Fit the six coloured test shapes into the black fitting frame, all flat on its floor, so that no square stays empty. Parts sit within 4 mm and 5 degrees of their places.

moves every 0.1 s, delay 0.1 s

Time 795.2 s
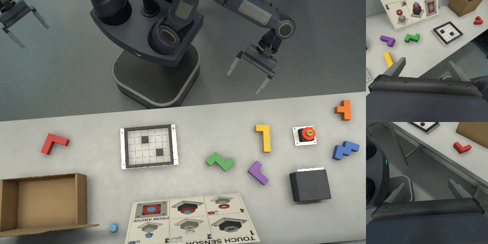C576 R355786407551567446434490426110e376709485 L553771353454566441418493556110e510705412

hold
L500500501 B502504504
B509514513
B517527524
B523539534
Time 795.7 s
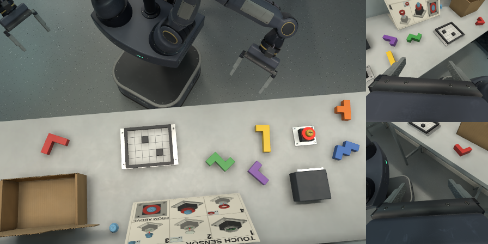C576 R360786398553567448437490423110e379709476 L559771352457566439416494553110e515705408

R502499498 L502501497 B527547541
B528550543
B526547541
B523539535
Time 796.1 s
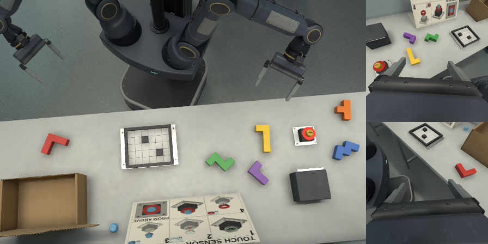C576 R381786366558568455446491416110e389709446 L584771344464567435410493543110e533705395

B518530527
B510516515
hold
hold
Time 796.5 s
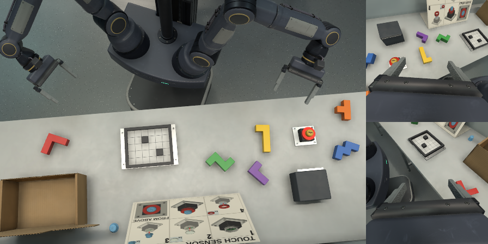C576 R391786353561568458451491413110e395709434 L595772342467566433408493538110e540705391

hold
hold
hold
hold
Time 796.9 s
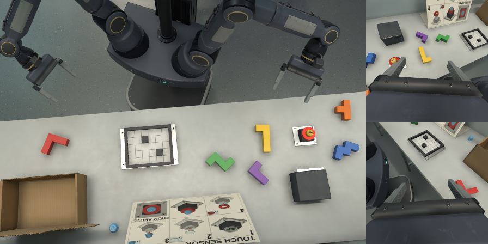C576 R390786354561568458451490413110e394709434 L594771343468566433408493538110e540705391

L499501500500499500460
L497508495500497499460
L494516488500494499460
L491526481500490498500
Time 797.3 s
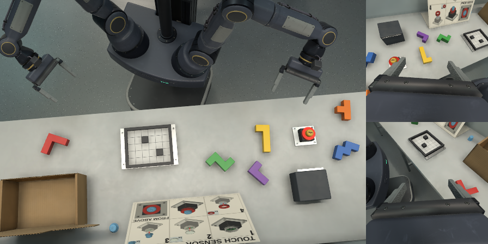C576 R390786354561567458451490413110e394709434 L593775340471567431406494534110e539704392

L489533477501487497500
L488536476501486497460
L489536476501487497460
L490537476501488498500
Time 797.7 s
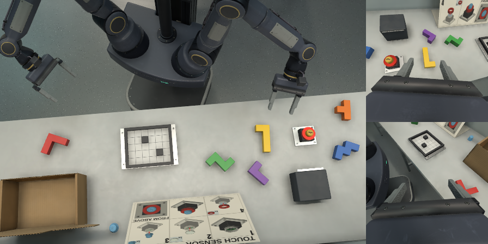C576 R390786354561567458451490414110e394709435 L588788331485568428402497518062e536704394

L491537477501489498500
L492535479501491498500
L494529483500494499500
L497522488500496499500
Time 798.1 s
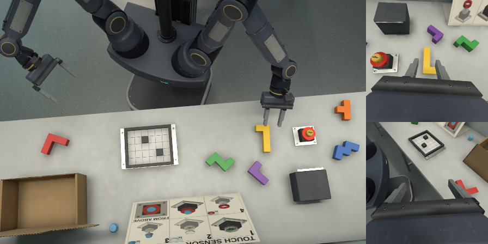C576 R390786354561567458451490413110e394709435 L584804321497569428400499503043e543705392

L499515492
L499508496
hold
L500499501
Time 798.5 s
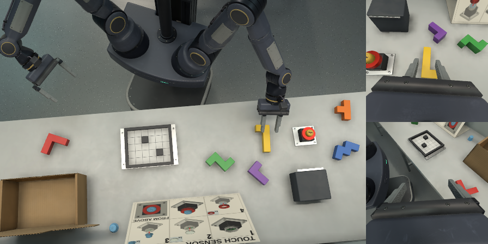C576 R390786354561567458451490413110e394709434 L584808318499569428400500501043e546706390

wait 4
L501499501
hold
hold
hold
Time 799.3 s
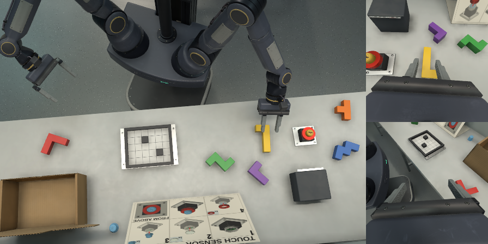C576 R390786354561567458451490413110e394709434 L584808318499569428400500501043e546706390

L500506497
L500513493
L499517490
L500517491
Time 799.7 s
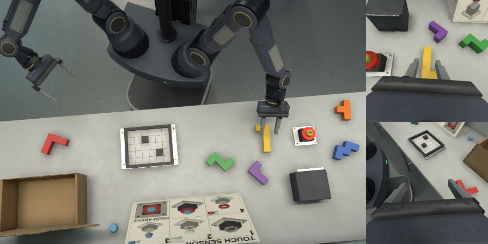C576 R390786354561567458451490413110e394709434 L584812316499569428400500501043e548707388

L500516492
L500514493
L500510495
L500507497
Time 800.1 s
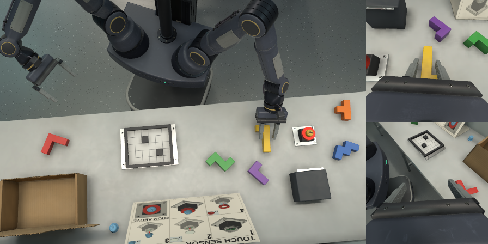C576 R390786354561567458451490413110e394709434 L584819312499569428400500502043e556711382

L500503499
L500501500
hold
L500499501500499500460
L500499501500499500460
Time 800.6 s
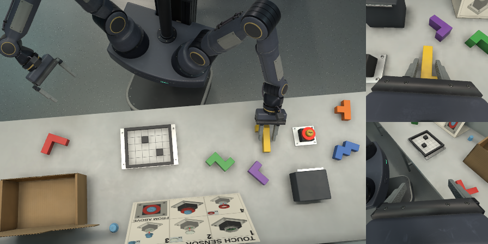C576 R390786354561567458451490413110e394709434 L584820312499569428400500502043e557712382

L500499501500500500460
L500500500500500500460
hold
hold
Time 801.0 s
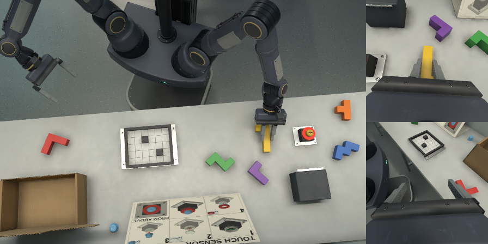C576 R390786354561567458451490413110e394709434 L584820312499569428400500501027e557712382

L500499501
L500494501
L500487501
L500479501
L500474501
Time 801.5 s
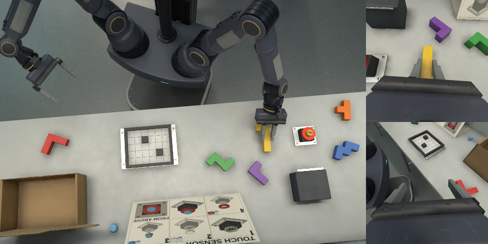C576 R390786354561568458451491413110e394709434 L584817312500569428400500501026e553710385

L500476500
L500481500
L500489500
hold
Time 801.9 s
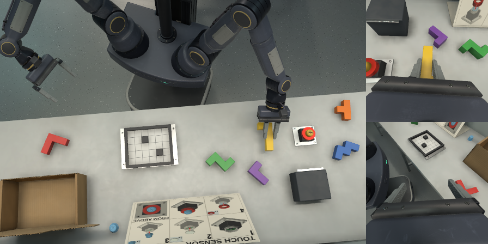C576 R390786354561567458451490413110e394709435 L584808312500569428400500501026e548707388

hold
hold
L491500493499504502500
L481500483498508503500
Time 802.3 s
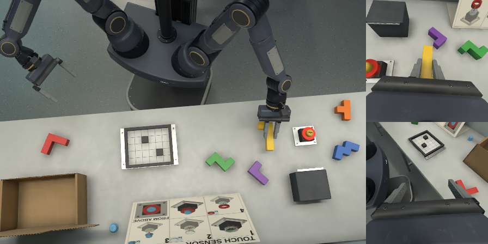C576 R390786354561567458451490413110e394709435 L584808312499569428400500501026e548707389

L470499473498513504500
L460498467498516505500
L454498467498518505500
L452498470498518504500
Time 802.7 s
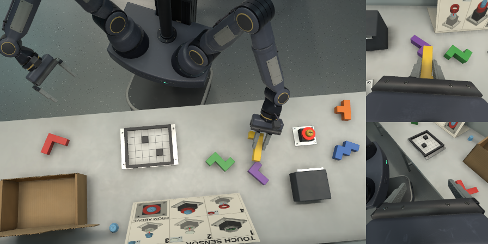C576 R390786354561567458451490413110e394709435 L570807299481567428402494521026e552709385

L450497472498518504500
L448497475498517503500
L449497480499517503500e510508486
L448497482499517502500
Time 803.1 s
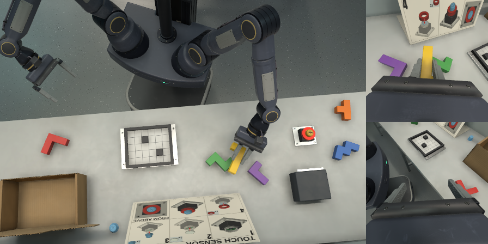C576 R390786354561567458451491413110e394709435 L546807287457564436413490548026e557713377

L446497485499517502500
L445497488499517501500
L445497491499518500500
L445497494499518500500
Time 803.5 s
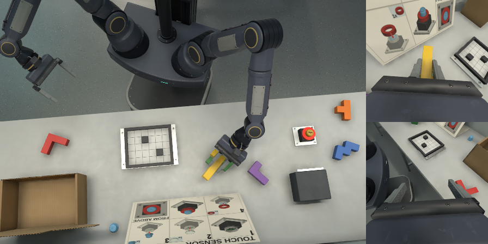C576 R390786354561568458451491414110e394709435 L522806281441562449428489569026e559717369

L445496497499517499500
L444496500499517499500
L446497503499516498500
L445498506499517498500
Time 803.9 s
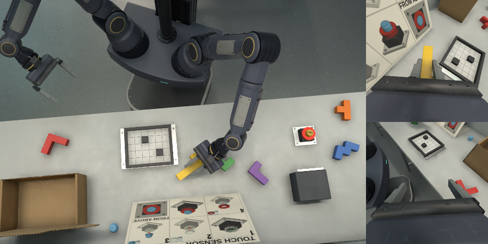C576 R390786354561568458451490414110e394709435 L499805280431563464448491585026e556719360

L446498508498517498500
L447498511498517497500
L447499514498517496500e485506480
L449501516498516496500
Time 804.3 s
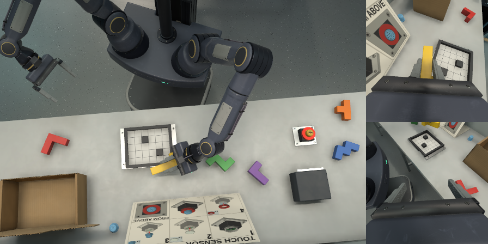C576 R390786354561567458451490413110e395709435 L476805284427566481470495595026e550722352

L454503516497515497500
L464504514497512497500
L473506512498510498500
L483507509499506498500
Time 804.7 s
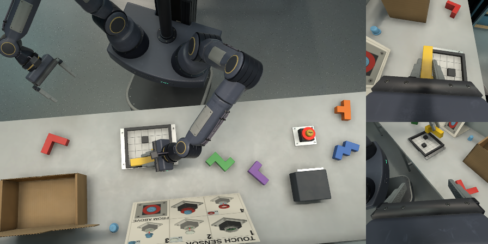C576 R390786354561567458451491413110e394709435 L460807290428569491487499599026e545723347

L492504505499503499500
L498501502500501500500
hold
hold
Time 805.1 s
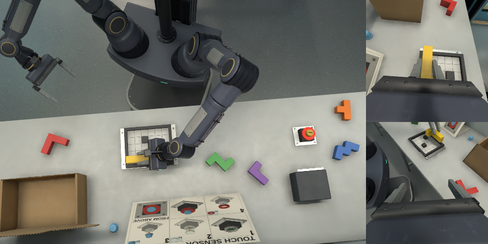C576 R390786354561567458451491413110e394709435 L457809291428569494491500600026e542724344

L501501501
L501504500
L501507500
L501508500
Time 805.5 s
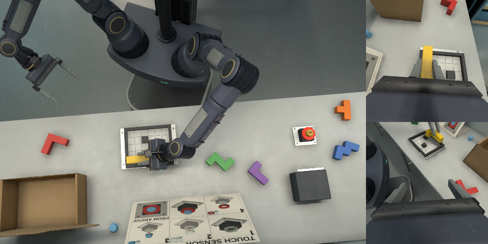C576 R390786354561567458451491413110e394709435 L457810291428569494491500600026e542725343

L501510501
L500510501
L500509501
L501508501
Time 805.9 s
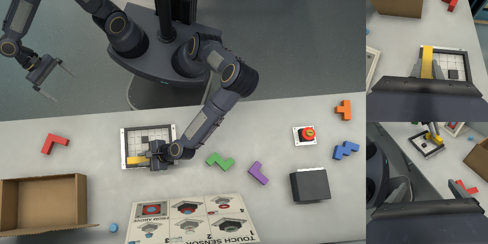C576 R390786354561567458451491413110e394709435 L457815291428569494491500600026e542727341

L501507501
L500508501
L500503501
hold
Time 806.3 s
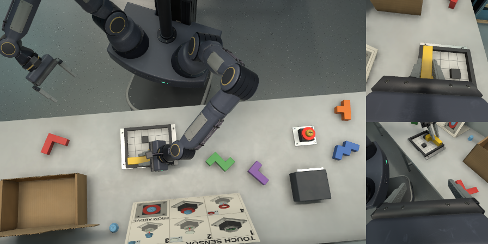C576 R390786354561567458451491413110e394709435 L457817291428569494491500600026e542729339

hold
hold
L500499500500500500515
L500499500500500500511
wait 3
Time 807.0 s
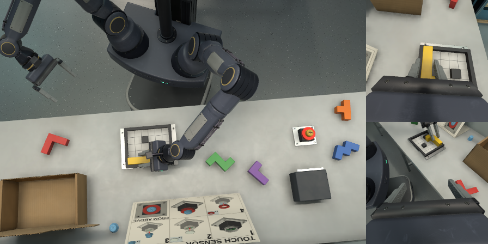C576 R390786354561567458451491413110e394709435 L457817291428569494491500600037e542729339

hold
L503493502
L507483502
L497474505500502501500
